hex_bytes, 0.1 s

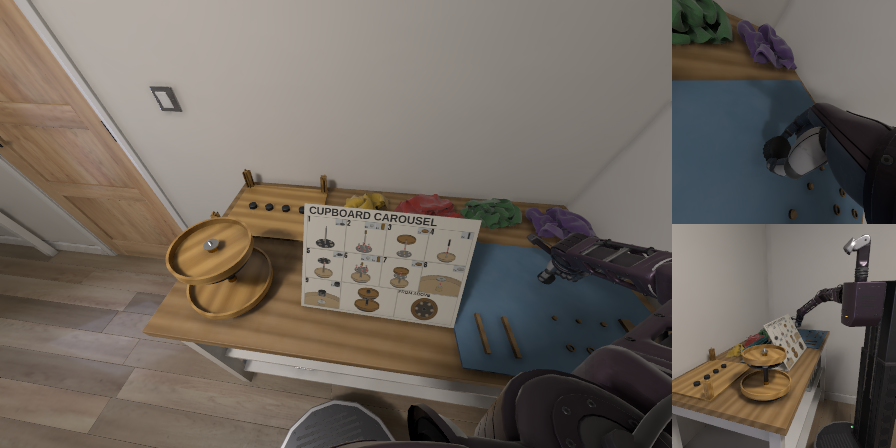R 604 564 339, 0 100 0, 94 0 34, 17, tips 13 19 105, 13 60 105, 5 36 56, -8 34 51, -18 34 46. Base. Head -16 46. Camera 632, 0 72 70, 100 0 0

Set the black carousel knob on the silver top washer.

8877817157FD80171AF94800800800800800800800800800800800800800800800800800800800800
